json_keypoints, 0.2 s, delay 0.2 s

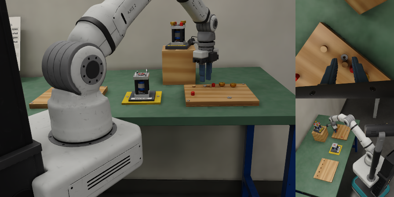R 726 25 56, 0 0 -100, 98 -18 0, 29. Base. Camera -334 -542 383, 72 61 -33, 63 -78 -4
{"arm": {"points": [725.9, 24.1, 175.7, 702.5, 29.1, 55.6, 750.2, 20.1, 55.8]}, "base": [0.0, 0.0, 0.000]}

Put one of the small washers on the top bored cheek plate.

{"arm": {"points": [725.2, 24.5, 152.3, 701.6, 29.4, 32.3, 749.3, 20.4, 32.4]}, "base": [0.1, 0.0, 0.000]}
